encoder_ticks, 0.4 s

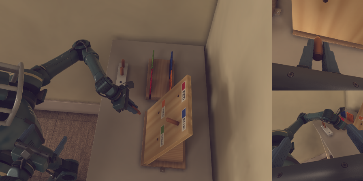R joints 70 52 -3 136 -64 65 23, 257 -107 410, 26 96 -14, 96 -27 -5, 110. L joints 86 55 -75 119 -121 84 63, 522 216 131, 63 0 -77, 0 -100 0, 17. Torso joints 342. Base. Camera 572 -624 1342, -3 62 -79, 100 8 2
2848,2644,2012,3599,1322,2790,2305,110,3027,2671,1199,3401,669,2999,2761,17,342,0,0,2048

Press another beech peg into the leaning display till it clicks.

2847,2644,2012,3599,1322,2790,2304,110,3009,2493,1157,3381,422,3017,2905,0,342,0,0,2048
